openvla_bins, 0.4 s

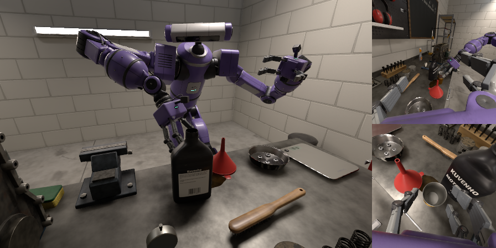R 12 76 583, 50 86 -10, -63 29 -72, 81. L 360 -203 656, -76 32 -57, -64 -53 56, 128. Camera 397, -1 -93 -36

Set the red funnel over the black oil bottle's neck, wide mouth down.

90 98 134 125 132 127 162 88 168 123 157 114 99 211
